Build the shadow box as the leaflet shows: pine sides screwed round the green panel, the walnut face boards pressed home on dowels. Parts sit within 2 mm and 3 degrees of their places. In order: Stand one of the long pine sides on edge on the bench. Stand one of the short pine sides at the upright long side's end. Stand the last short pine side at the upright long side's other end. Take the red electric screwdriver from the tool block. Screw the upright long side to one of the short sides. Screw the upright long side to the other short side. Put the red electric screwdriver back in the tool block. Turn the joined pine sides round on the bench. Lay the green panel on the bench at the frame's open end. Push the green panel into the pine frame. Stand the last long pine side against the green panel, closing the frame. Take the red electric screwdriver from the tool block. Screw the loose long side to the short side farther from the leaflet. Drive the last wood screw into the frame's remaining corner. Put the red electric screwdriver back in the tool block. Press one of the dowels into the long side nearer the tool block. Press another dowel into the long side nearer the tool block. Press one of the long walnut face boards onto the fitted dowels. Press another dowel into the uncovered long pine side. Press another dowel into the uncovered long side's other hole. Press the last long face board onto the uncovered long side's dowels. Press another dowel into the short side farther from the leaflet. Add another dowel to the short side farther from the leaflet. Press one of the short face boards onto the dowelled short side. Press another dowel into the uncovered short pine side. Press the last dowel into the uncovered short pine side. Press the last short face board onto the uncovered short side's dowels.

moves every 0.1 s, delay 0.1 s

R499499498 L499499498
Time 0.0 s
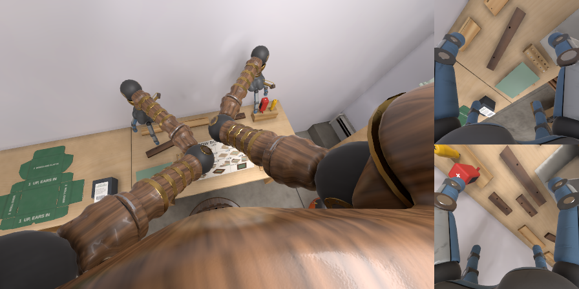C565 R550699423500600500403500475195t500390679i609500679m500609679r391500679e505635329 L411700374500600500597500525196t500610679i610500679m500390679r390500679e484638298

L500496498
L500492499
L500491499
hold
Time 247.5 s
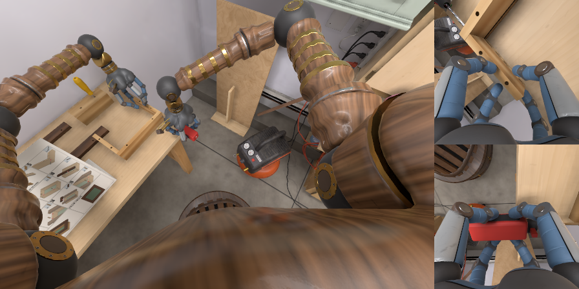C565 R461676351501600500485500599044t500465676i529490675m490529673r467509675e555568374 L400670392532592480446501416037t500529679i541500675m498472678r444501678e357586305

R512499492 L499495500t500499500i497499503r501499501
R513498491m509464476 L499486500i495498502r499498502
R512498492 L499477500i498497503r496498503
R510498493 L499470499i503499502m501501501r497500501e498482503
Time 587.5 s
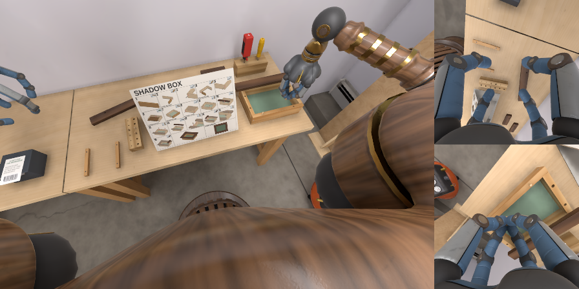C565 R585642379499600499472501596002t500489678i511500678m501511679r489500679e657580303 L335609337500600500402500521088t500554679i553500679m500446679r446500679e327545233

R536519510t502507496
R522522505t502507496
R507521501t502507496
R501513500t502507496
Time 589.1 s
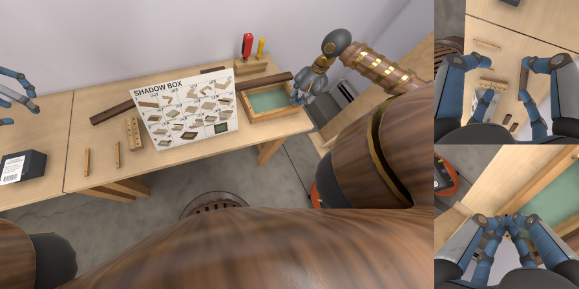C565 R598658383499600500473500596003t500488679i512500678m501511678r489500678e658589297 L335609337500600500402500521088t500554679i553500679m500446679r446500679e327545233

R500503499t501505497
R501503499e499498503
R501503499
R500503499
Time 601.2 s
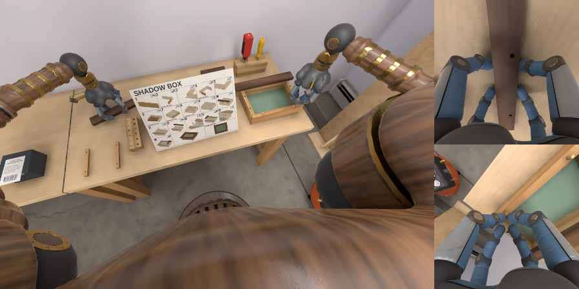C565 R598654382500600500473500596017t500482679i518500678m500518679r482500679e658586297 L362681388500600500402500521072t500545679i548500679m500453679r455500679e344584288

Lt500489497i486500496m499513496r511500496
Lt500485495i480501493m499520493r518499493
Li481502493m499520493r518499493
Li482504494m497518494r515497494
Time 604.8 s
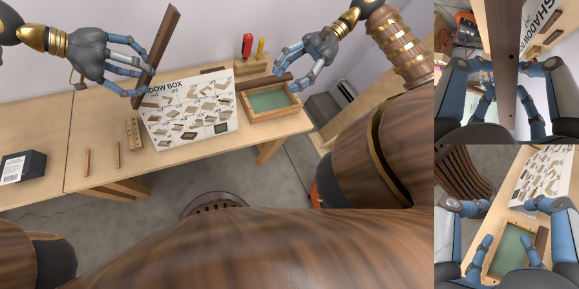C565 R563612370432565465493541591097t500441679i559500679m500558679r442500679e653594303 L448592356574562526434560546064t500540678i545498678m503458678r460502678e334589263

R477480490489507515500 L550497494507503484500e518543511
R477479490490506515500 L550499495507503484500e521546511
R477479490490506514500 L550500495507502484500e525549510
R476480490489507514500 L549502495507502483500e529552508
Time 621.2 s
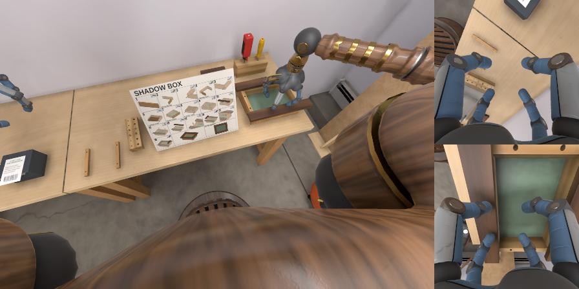C565 R575658386500600500549500587085t500447679i553501679m500552679r447500679e652570317 L328610335500600500400500490086t500553679i553500679m501448678r448500678e327544231

R499516502
R499518503
R499519504
R499520504i497499499m500497499r502500500
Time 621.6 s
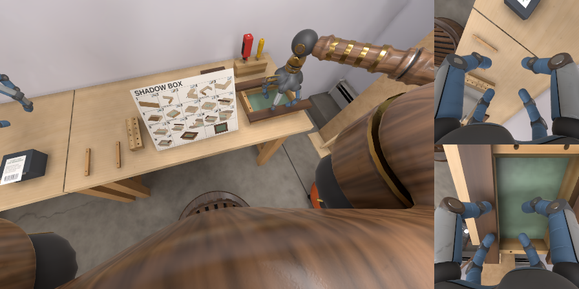C565 R575661387501600498549502587086t500447678i553501679m500552679r447500678e651572320 L328610336500600500400500490086t500553679i553500679m501448678r448500678e327545232

R499520504t500506499i491499498m500491498r509501499
R500521503t500511498i484500496m500484495r516501497
R500520503t500514497i483500495m500483495r520501496
Rt500512498i489500497r518500497
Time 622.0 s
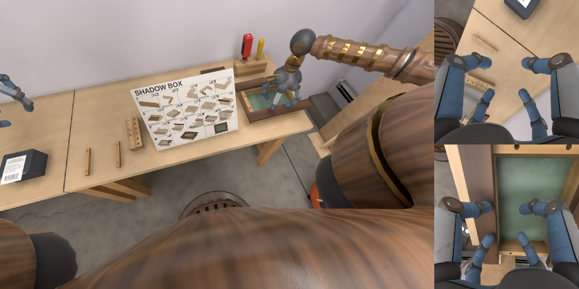C565 R575661388501600495548504588073t500448677i541500676m500540676r447500676e650572322 L328610337500600500400500490086t500553679i553500679m501448678r448500678e327545233

R500519504t500509499i498500500m500498500r515500499
Rt500502501i508500502m500507502r509500500
Rt500499501i511500503m500511503r506500501
R499520504t500498502i511500503m500511503r504500502
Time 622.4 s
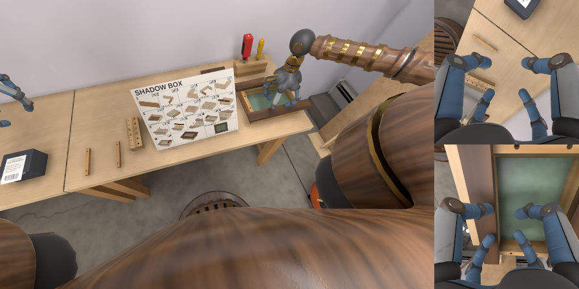C565 R575661388501600495549504587065t500452676i537500675m500536675r447500676e650572323 L328610337500600500400500490086t500553679i553500679m501448678r448500678e327545233

Rt500498502i508500502m500508502r503501502
R499521503t500500502i502500501m500502501r506502502
R499522503t500501502i498500500m500498500r507502501
hold
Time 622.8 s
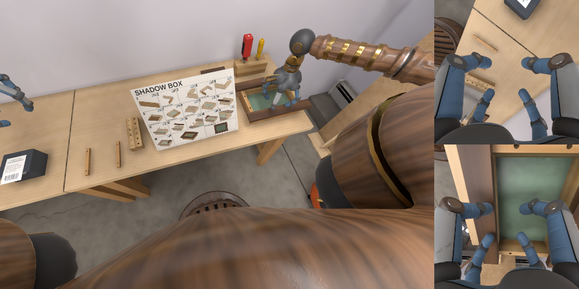C565 R575662388501600495548504588076t500450676i546500678m500546677r447498676e650572323 L328610337500600500400500490086t500553679i553500679m501448678r448500678e327545234

hold
hold
R500513501e505504491
R500503500e507499489
R500494498
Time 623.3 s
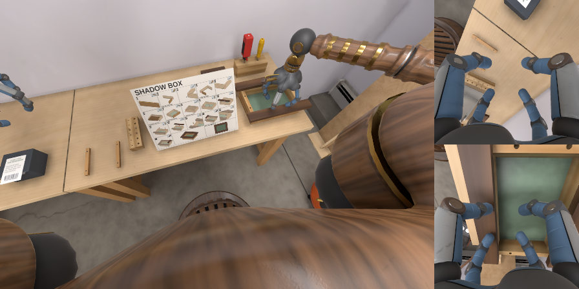C565 R575661387501600496548503587074t500450678i545500677m500544677r447498677e650570321 L328610336500600500400500490086t500553679i553500679m501448678r448500678e327544233

R501486495t500501500i501500500m500502500
R502478494t500496501i508500502m500509502r496500502
R501477496r494500502
R501486498i506500501m500506501
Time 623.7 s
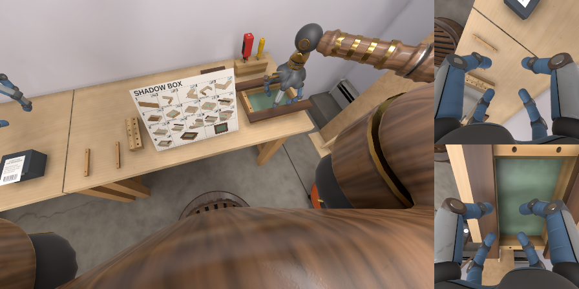C565 R575654385500600500549500587080t500449678i549500679m500549678r451500678e652568317 L328609335500600500400500490086t500553679i553500679m501448678r448500678e327544231

hold
R500500500
hold
hold
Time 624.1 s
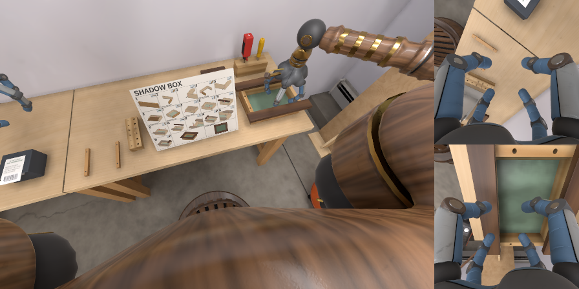C565 R575652385500600500549500587086t500447679i553500679m500553679r447500679e653566316 L328610335500600500400500490086t500553679i553500679m501448678r448500678e327544231

R501497498
R501495498
R501496499
hold
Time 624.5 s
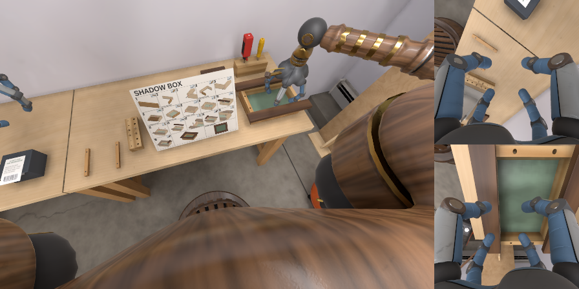C565 R575650385500600500549500587086t500447679i553500679m500553679r447500679e653566316 L328610335500600500400500490086t500553679i553500679m501448678r448500678e327544231

hold
hold
L501499499
hold
R500501499
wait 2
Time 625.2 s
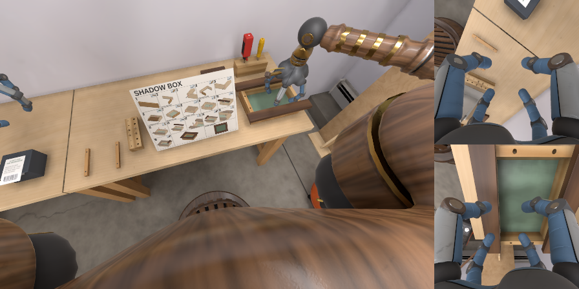C565 R575651385500600500549500587086t500447679i553500679m500553679r447500679e653566316 L328610336500600500400500490086t500553679i553500679m501448678r448500678e327544231

hold
R491495492t500506500i494500500m500495500r506500500
R479490484t500511500i488500500m500489500r511500500
R468486479t500512500i488500500m500488500r512500500e491494515
R462484476t500512500i487500500m500488500r513500500e487493520
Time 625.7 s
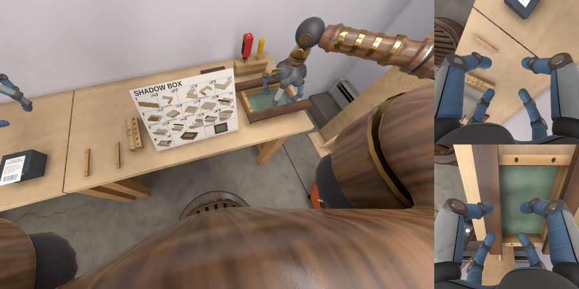C565 R569648381500600500549500587070t500456679i545500679m500546679r455500679e651565319 L328610335500600500400500490086t500553679i553500679m501448678r448500678e327544231

R458485475500499500500t500512500i487500500m500488500r513500500e486493523
R457487476t500512500i487500500m500488500r513500500
R455489477t500512500i487500500m500487500r513500500
R454489479t500512500i487500500m500487500r513500500
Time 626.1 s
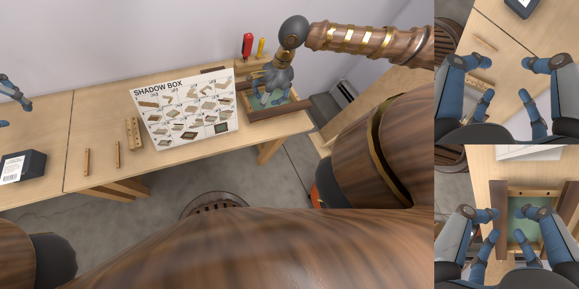C565 R550641371500600501548499587041t500471679i530500680m500531679r470500680e644562330 L328609336500600500400500490086t500553679i553500679m501448678r448500678e327544231

R454493479499499500500t500506499i493500499m500489499r507500499e470497536
R453494481t500505500i494500499r506500499
R453495482t500502499i495500498m500497498r505500498
R453497483t500506497i490500495m500493496r510500495
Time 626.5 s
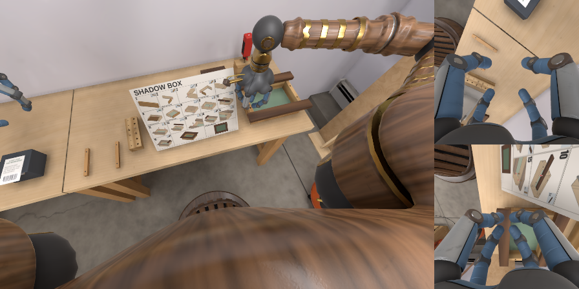C565 R532638363501600501548499588020t500480679i520500679m500520679r479500679e633561342 L328609335500600500400500490086t500553679i553500679m501448678r448500678e327544231

R452498484t500502499i497500499m500497499r503500499e457501534
R452499485t500505498i493500497m500492497r507500497
R452499485500499501500t500508496i489500494m500488494r511500494
R452499485t500497502i505500503m500504503r495500503 L501499499
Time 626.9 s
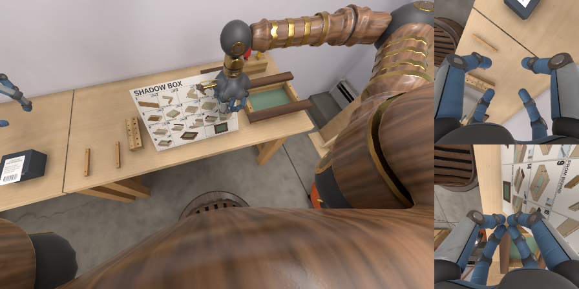C565 R510638357501600500548499588010t500484677i514500676m500514676r486500676e614562358 L328610335500600500400500490086t500553679i553500679m501448678r448500678e327544231

R453498485t500495503i507500504r493500504e448502523
R453498485e446500520
R452498484e445502517
R452499484e447503514
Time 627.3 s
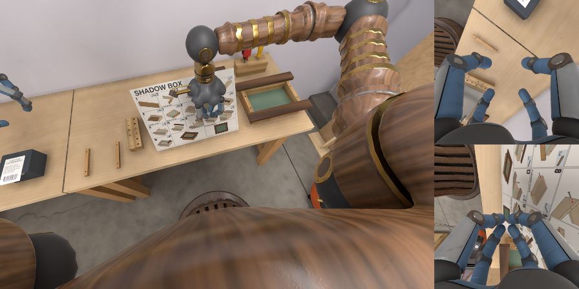C565 R486638350501600500547499588016t500482679i517500679m500518679r483500679e584563370 L329610335500600500400500490086t500553679i553500679m501448678r448500678e328544231

R453499485e445502510
R453498485e446502508
R453498485e447502504
R453498485500499501500e447503502
